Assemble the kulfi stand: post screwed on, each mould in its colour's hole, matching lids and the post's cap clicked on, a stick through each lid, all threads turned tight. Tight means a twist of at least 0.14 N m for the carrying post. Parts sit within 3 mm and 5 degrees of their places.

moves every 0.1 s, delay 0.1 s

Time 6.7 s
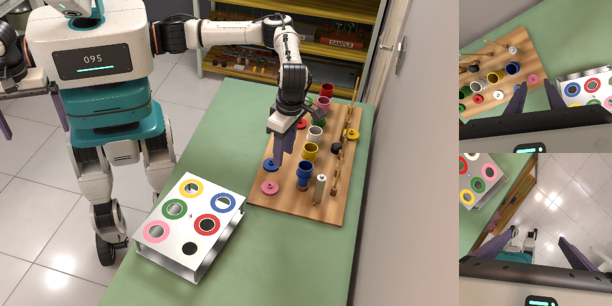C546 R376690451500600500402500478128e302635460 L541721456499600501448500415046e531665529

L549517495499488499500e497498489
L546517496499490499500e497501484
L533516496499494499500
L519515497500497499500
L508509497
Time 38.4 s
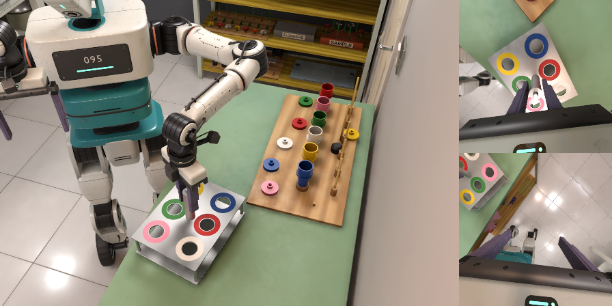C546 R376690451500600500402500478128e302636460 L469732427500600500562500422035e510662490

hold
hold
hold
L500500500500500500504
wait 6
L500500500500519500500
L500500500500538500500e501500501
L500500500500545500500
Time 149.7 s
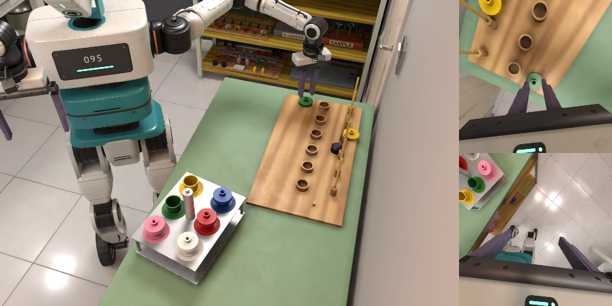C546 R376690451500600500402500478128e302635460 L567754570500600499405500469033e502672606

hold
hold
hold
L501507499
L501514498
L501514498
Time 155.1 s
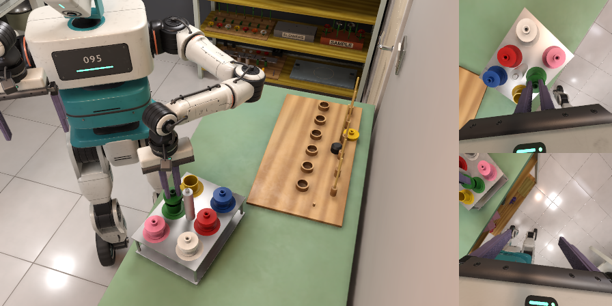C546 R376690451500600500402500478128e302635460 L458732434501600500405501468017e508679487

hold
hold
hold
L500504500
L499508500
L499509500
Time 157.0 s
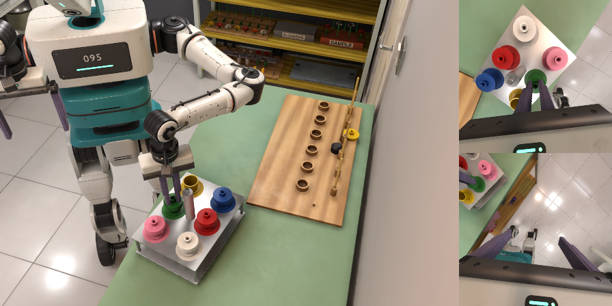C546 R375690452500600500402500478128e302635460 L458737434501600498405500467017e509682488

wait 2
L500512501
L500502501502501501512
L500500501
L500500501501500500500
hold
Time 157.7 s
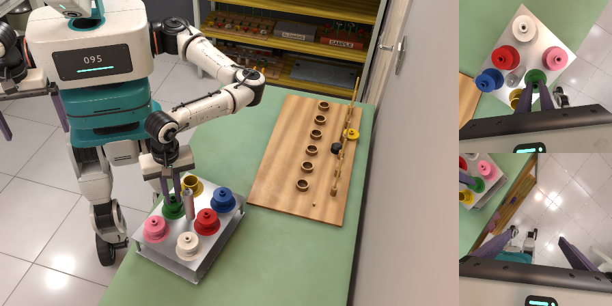C546 R376690451500600500402500478128e302636460 L458737434500600500405500468029e509682488

hold
hold
hold
hold
L501483501
L504467503500500500504e503479501
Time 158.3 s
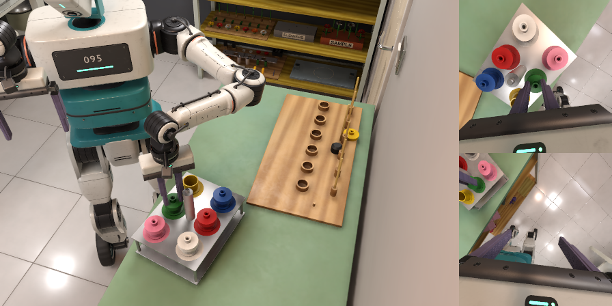C546 R376690451500600500402500478128e302635460 L458734434500600500405500468029e509681488

Re500500500 L515463513500501500500e513472512
L527470524500503500500e523479524
L536481532500505500500e529491534
L540493536501507500500e531499542
L542501537501507500500e529502546
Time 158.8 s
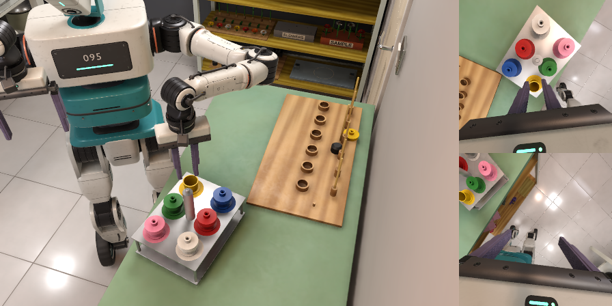C546 R376690451500600500402500478128e302635460 L473721447500600499403500475033e521672502

L542503536501507500500
L541503537501507500500
L541504537501508500500
L542504537501508500500
L542504537501507499500
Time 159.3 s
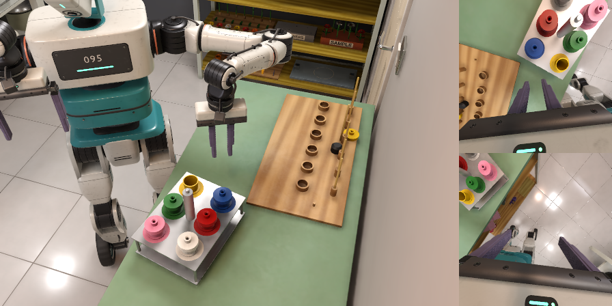C546 R376690451500600500402500478128e302635460 L496722468500600500401500489033e532674531

L541504537500507499500
L541504537500507500500
L542504537501507500500
L542504536501508499500
L542503536500508499500
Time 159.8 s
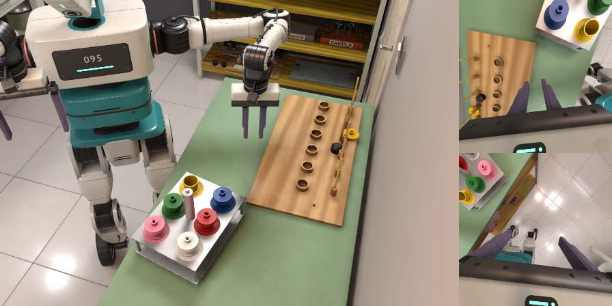C546 R376690451500600500402500478128e302635460 L520725490500600500400500504033e531673561

L541503537500507500500
L541504537501507500500
L542504536501508499500e487500532
L542504537501508499500
L542504537500508499500
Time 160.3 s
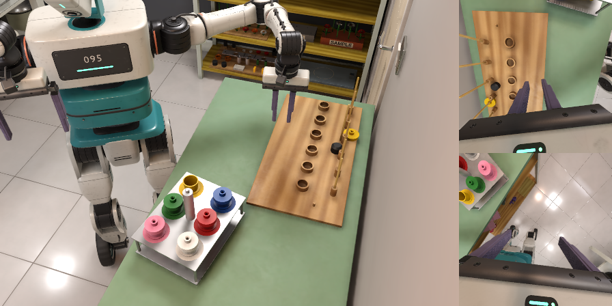C546 R376690451500600500402500478128e302635460 L543727511500600500402500518033e523672581

L542504536500507499500
L542503535500507499500
L544503533501508499500
L547503529501507499500e501503499
L550503521500505500500
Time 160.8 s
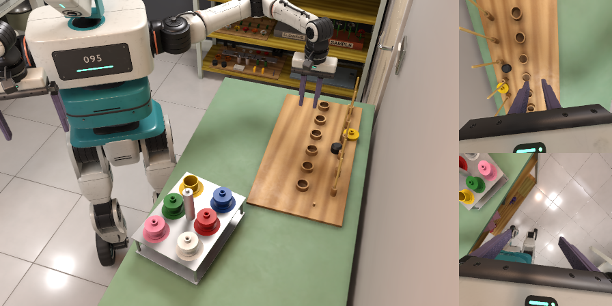C546 R376690451500600500402500478128e302635460 L565728528500600500404500530033e520671587

L553503512
L554504500
L553507489
L548519485
L540532486501500498500
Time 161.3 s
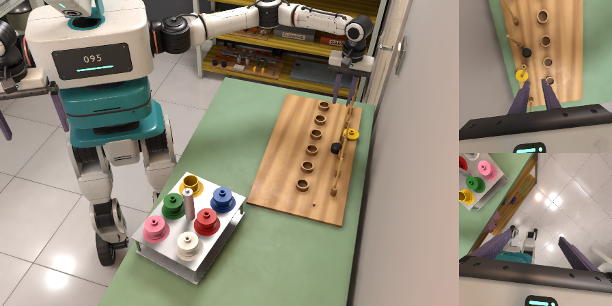C546 R376690451500600500402500478128e302635460 L595735528498600500405499531033e529673567

L528542489
L516546493
L507538496
L502525497
L501512498
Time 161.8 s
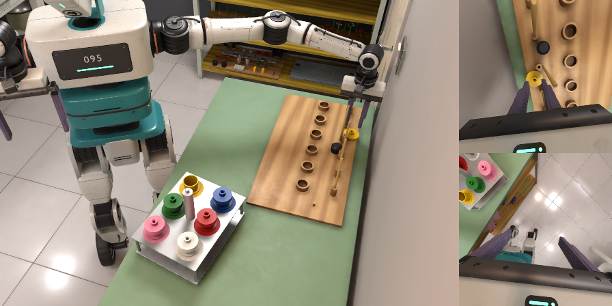C546 R376690451500600500402500478128e302635460 L601753526500600500405500532033e532676555

hold
hold
hold
hold
L500507499
L500514498
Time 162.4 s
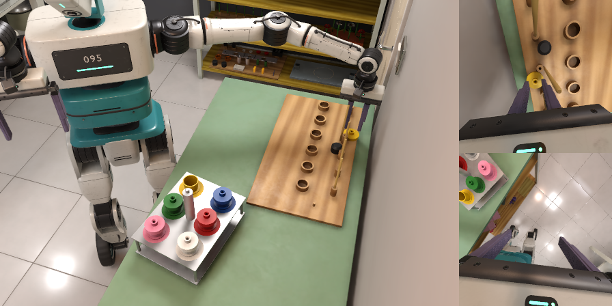C546 R376690451500600500402500478128e302635460 L601755525500600500405500531033e532677554

L500516498
L500512499
L500506500
hold
hold
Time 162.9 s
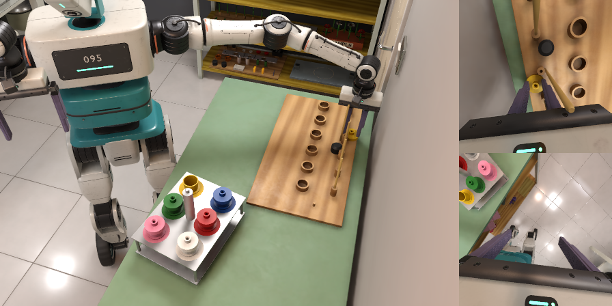C546 R376690451500600500402500478128e302635460 L601760525500600500405500531033e532678552

L501500500500500500478
hold
hold
hold
hold
hold
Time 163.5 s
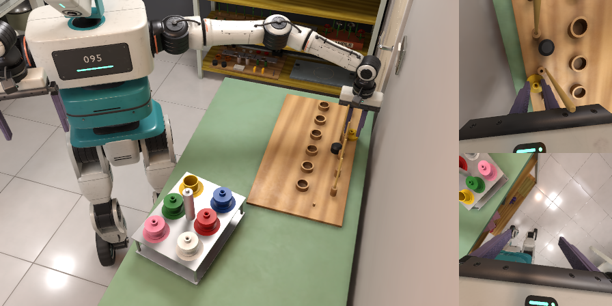C546 R376690451500600500402500478128e302635460 L601760525500600500405500531017e532678552

hold
hold
L499484500
L499466501
L500453501
L499448501
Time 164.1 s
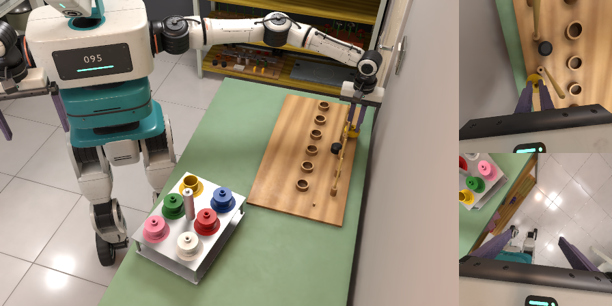C546 R376690451500600500402500478128e302635460 L601747525500600500405500532017e532675555

L495448504
L488452508
L476465515e493497535
L463480520e487500549
L453491514
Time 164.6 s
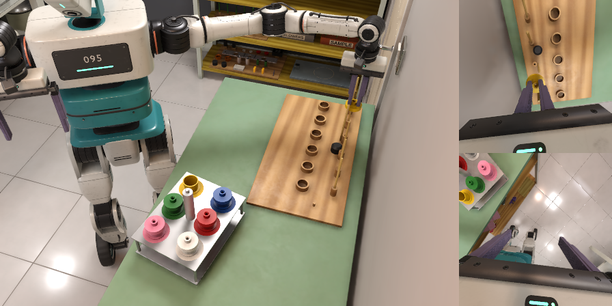C546 R376690451500600500402500478128e302635460 L593727529501600500405501531017e528673570

L447496502
L446499489
L449501478
L452501472
L453502469500499502500e501503499
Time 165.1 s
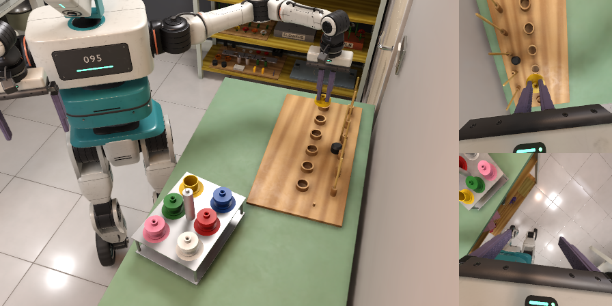C546 R376690451500600500402500478128e302635460 L564725524502600500405501531017e522673584

L453502467e504504494
L454501466e506502489
L455502467e508500485
L455502467
L455501467499499501500
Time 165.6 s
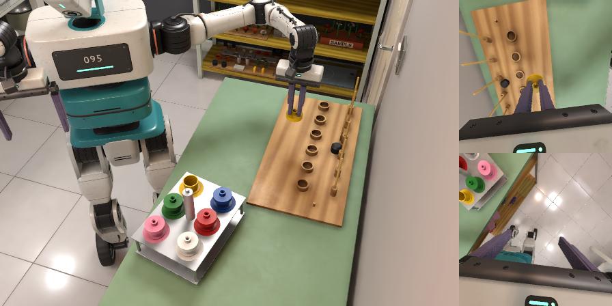C546 R376690451500600500402500478128e302635460 L540726506501600501405501531016e525674577

L455501468
L455501468
L455502467500500501500
L456502468
L456501468
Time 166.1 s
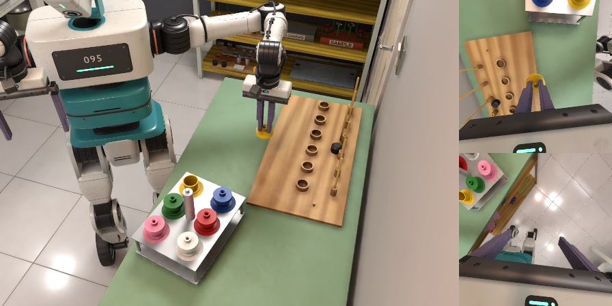C546 R376690451500600500402500478128e302635460 L516726488501600500404500530016e531674559

L456501468500499500500
L456501468e501500450
L456501468e498498449
Re499499500 L456501467e494498449
L456501467499499501500e489499447
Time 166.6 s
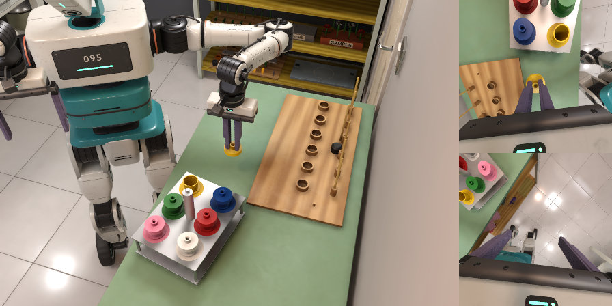C546 R376690451500600500402500478128e302635460 L494727472501600501404501529016e532674530

L456501468e486500449
L457503469e483500452
L459507470
L471512479
L484514488
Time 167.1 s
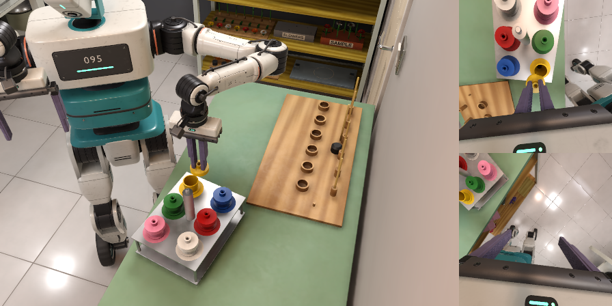C546 R376690451500600500402500478128e302635461 L470730454501600501404501528016e523674505

L494509496
L499503499
hold
hold
hold
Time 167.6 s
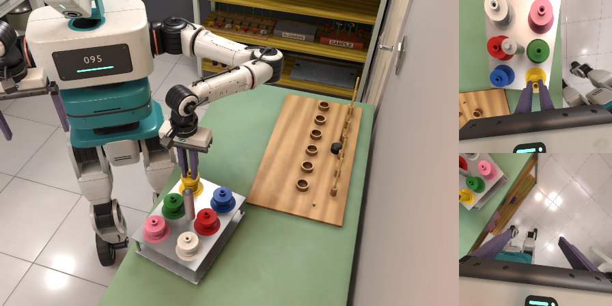C546 R376690451500600500402500478128e302635461 L469733453500600500404500528016e522676504

L500504500
L500508500
L500509500
L500508500
L500505500
hold
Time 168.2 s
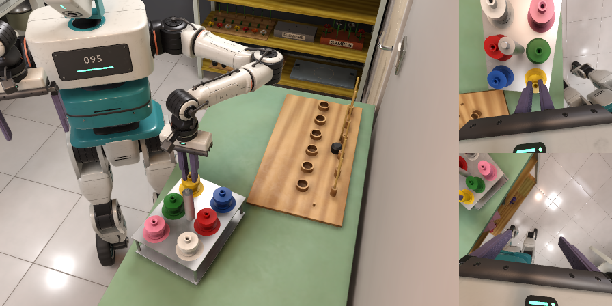C546 R376690451500600500402500478128e302635461 L469736453500600500404500528016e522677504

hold
L500505499
L500509500
L500514500
L500518500
L500519500
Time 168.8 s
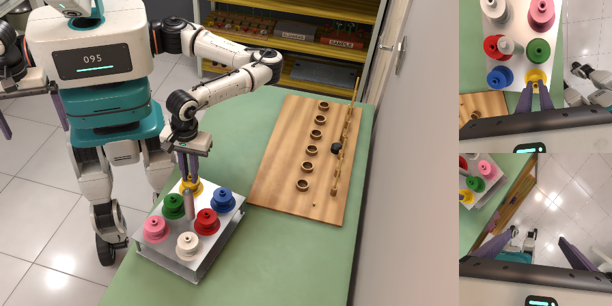C546 R375690452500600500402500478128e302635461 L469737452500600499404501528016e522678504

L500520500
hold
L500520500
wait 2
L500511500
L500502500501500500513
L500501500
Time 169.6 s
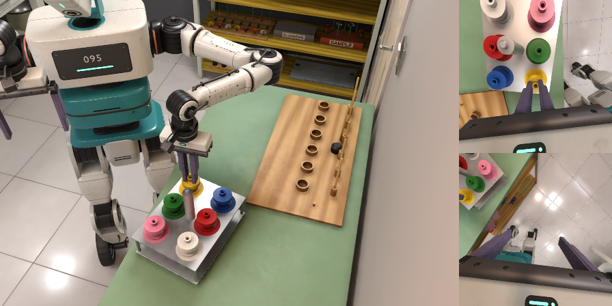C546 R376690451500600500402500478128e302636461 L469737452500600500404500528016e522678504

L500500500
hold
hold
hold
hold
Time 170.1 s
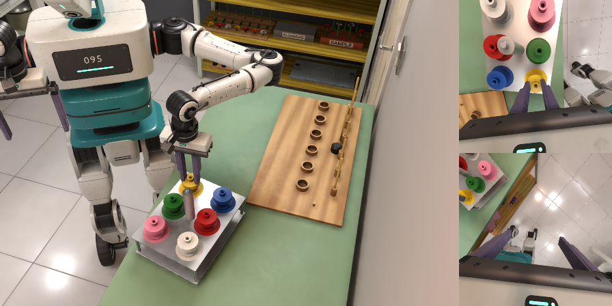C546 R376690451500600500402500478128e302635461 L469737452500600500404500528029e522678504

hold
L502489502
L506478505500500500523
L518480515
L531490526500501500500e519495538
L538500532500502501500e520497549
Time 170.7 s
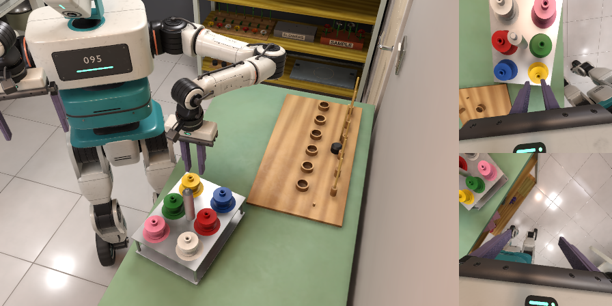C546 R376690451500600500402500478128e302635461 L478729461500600499404500529044e527675513

L540505533500502501500
L540508533500502500500
L540509533500503499500
L540509533
L540509533500502500500
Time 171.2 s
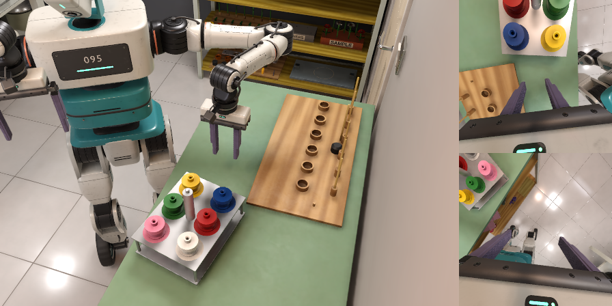C546 R376690451500600500402500478128e302635461 L498733477500600498405500532052e533675544

L540509533500502500500
L540509533500502500500
L539509533500502500500
L540509533500503500500
L540509532e486498539
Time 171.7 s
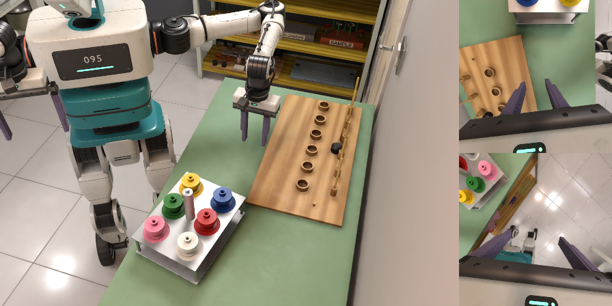C546 R376690451500600500402500478128e302635461 L522739498499600498407500537052e527673572

L540509532500502500500
L541509531499502500500
L542510530500502499500
L544509526500503499500
L547509520e497501505
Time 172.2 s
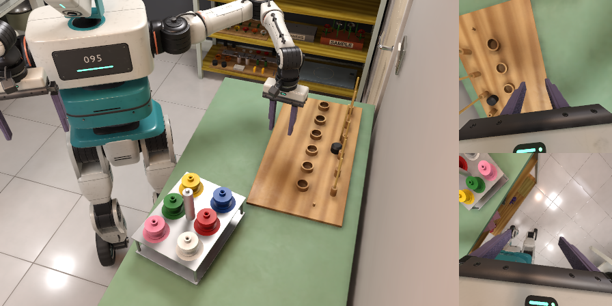C546 R376690451500600500402500478128e302635461 L545744514498600497409499541052e520671586

L550509512499502500500e503505496
L551509504499503500500
L551508495500503499500
L549507487500502499500
L548507481500502499500
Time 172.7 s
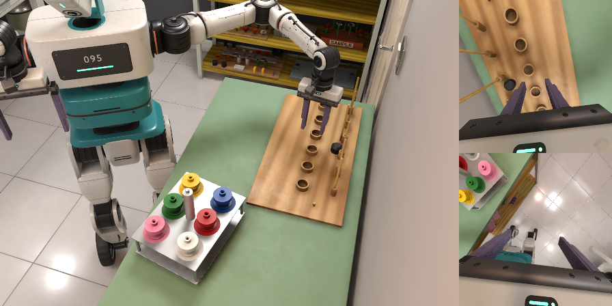C546 R376690451500600500402500478128e302635461 L572748513497600496411499545052e526673576

L545509480500502499500
L533511484
L520511490
L508507495
L502502498
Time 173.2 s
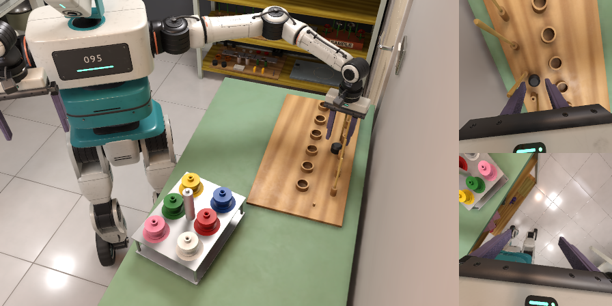C546 R376690451500600500402500478128e302635461 L585753508497600496411499546052e531675560

hold
hold
hold
L500511498
L500521497
L500522497
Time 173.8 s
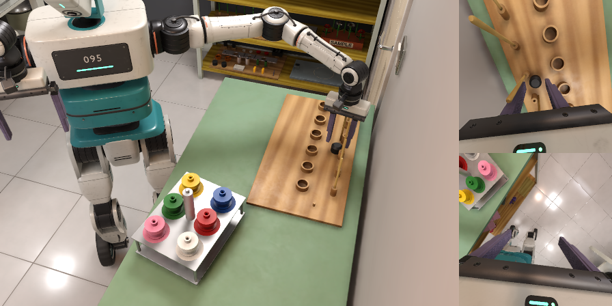C546 R376690451500600500402500478128e302635461 L585757507498600496411500546052e531676559

L500517499
L500509500
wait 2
L500500500500500500460
L500500500500500500460
L500500500500500500460
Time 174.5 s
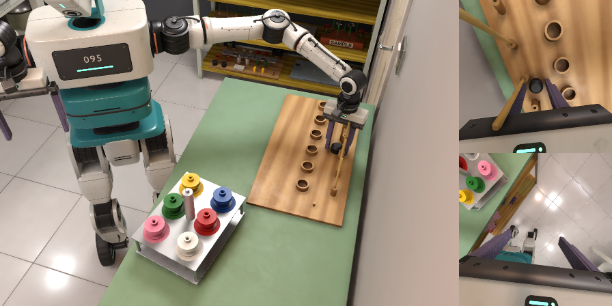C546 R376690451500600500402500478128e302635460 L585762507498600496411500546052e532676557

hold
L500500500500500500465
hold
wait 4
L500484502
L497467503
